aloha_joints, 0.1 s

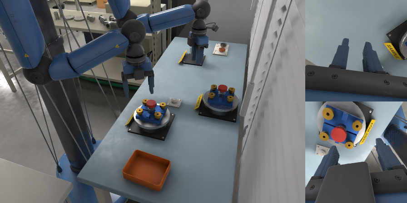R joints -31 -6 119 0 -114 86, 344 -60 154, 0 0 -100, -83 -56 0, 80. L joints 10 8 99 0 -107 -150, 480 287 129, 0 0 -100, 64 -77 0, 31. Torso joints 805. Base. Camera 654 -668 643, -31 72 -62, 93 36 -4
[0.178, 0.148, 1.719, 0.002, -1.863, -2.626, 0.33, -0.536, -0.102, 2.086, -0.003, -1.981, 1.508, 0.85, 0.805, 0.000, 0.000, 0.000]

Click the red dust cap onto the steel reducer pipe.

[0.178, 0.147, 1.719, 0.002, -1.862, -2.626, 0.33, -0.556, -0.136, 2.128, -0.001, -1.988, 1.058, 0.85, 0.805, 0.000, 0.000, 0.000]
